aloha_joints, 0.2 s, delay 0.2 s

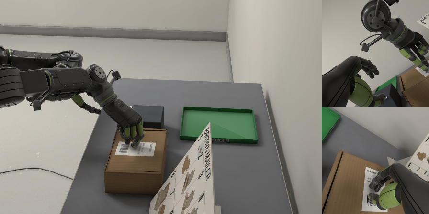R joints 118 13 -120 81 -101 71 -88, 605 -72 940, 5 -3 -100, 93 -37 6, 8, tips 15 35 124, 23 58 125, 6 58 125, -10 40 66, -22 39 60. L joints 77 30 -86 133 -12 -102 84, 498 60 993, 80 1 -60, -60 0 -80, 45, tips 15 -17 124, 24 -77 125, 6 -77 125, -10 -40 66, -21 -39 60. Torso joints 306. Base. Camera 785 -1347 1723, -6 89 -46, 100 7 1
[1.342, 0.531, -1.504, 2.319, -0.209, -1.775, 1.466, 0.47, 0.015, -0.017, 0.124, 0.024, -0.077, 0.125, 0.006, -0.077, 0.125, -0.010, -0.040, 0.066, -0.021, -0.039, 0.060, 2.054, 0.221, -2.086, 1.421, -1.764, 1.237, -1.535, 0.08, 0.015, 0.035, 0.124, 0.023, 0.058, 0.125, 0.006, 0.058, 0.125, -0.010, 0.040, 0.066, -0.022, 0.039, 0.060, 0.306, 0.000, 0.000, 0.000]

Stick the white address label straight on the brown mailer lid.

[1.342, 0.533, -1.503, 2.319, -0.209, -1.774, 1.467, 0.47, 0.015, -0.017, 0.124, 0.024, -0.077, 0.125, 0.006, -0.077, 0.125, -0.010, -0.040, 0.066, -0.022, -0.039, 0.059, 2.066, 0.394, -2.033, 1.517, -1.692, 1.142, -1.845, 0.09, 0.015, 0.035, 0.124, 0.023, 0.058, 0.126, 0.006, 0.059, 0.126, -0.010, 0.040, 0.067, -0.021, 0.040, 0.060, 0.306, 0.000, 0.000, 0.000]
